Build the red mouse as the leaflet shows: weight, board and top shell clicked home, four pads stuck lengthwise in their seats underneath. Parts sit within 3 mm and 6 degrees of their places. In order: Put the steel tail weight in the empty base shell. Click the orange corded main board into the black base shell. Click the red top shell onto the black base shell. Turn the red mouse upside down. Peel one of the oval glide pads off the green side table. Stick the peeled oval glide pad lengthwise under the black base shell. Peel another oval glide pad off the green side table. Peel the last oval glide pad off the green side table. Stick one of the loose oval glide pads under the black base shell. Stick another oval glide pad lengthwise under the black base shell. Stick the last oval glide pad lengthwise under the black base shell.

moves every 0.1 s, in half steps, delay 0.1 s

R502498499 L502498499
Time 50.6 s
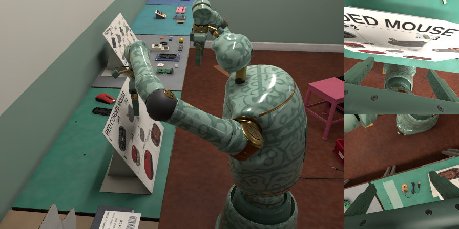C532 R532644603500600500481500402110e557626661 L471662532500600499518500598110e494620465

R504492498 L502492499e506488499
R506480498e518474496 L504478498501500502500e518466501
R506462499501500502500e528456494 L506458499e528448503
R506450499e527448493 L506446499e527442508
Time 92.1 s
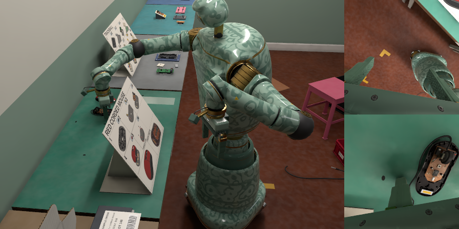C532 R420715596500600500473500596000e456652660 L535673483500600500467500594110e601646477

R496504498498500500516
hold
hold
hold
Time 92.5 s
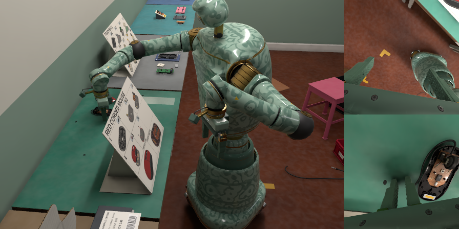C532 R419716595500600500473500596016e456653658 L535673483500600500467500594110e601646477

R502496502
R502484502
R500470500
R500464500
R500468500
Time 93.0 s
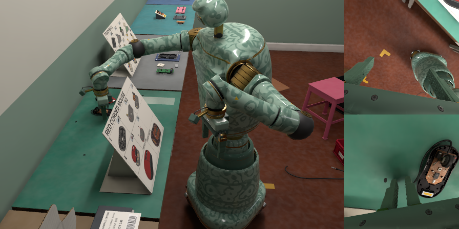C532 R419713595500600500473500596016e456652659 L535673483500600500467500594110e601646477

R500480500
hold
hold
hold
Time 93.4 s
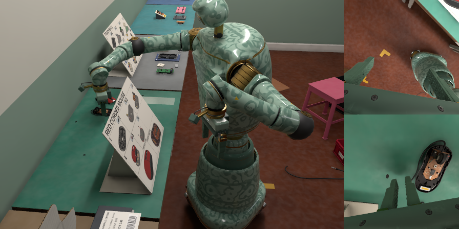C532 R419708595500600500473500596016e456649659 L535673483500600500467500594110e601646477

R502488504500484500500
R499478510500464500514
R497476528500446502500
R495482548500430500513
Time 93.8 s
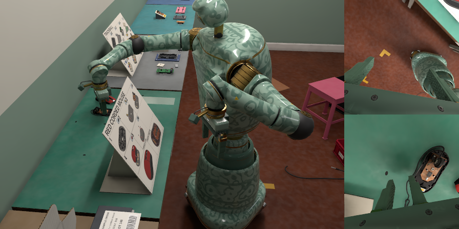C532 R419705597500600500456500590030e455647660 L535673483500600500467500594110e601646477

R493488560500424500500
R493492560500422500512
R493494560500422500500
R493496560500420498513e507494547
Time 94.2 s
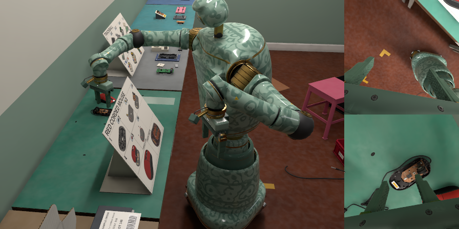C532 R417703609499600500414499551055e455643671 L535673483500600500467500594110e601646477

R493498560500420498500
R493500560500420500513
R493498560500422500500
R493496562500422498503
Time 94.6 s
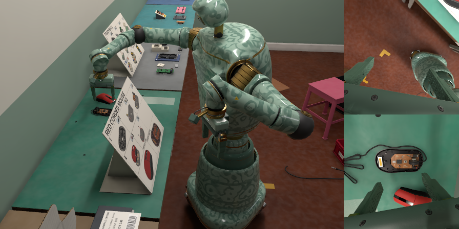C532 R415703622499600500400499493081e457641681 L535673483500600500467500594110e602646477

R493498560500420498500
R491500559500420500500
R491500559500422500500
R493504558500426500500
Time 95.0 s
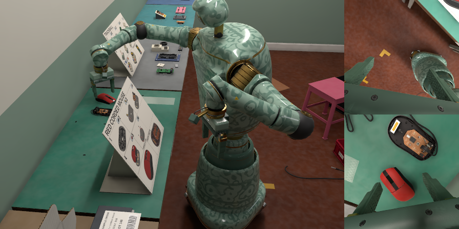C532 R413703635500600500422500438084e460639690 L535673483500600500467500594110e602646477

R497510544500444500500
R497514528500464500500
R499510512
R500504504500496500500
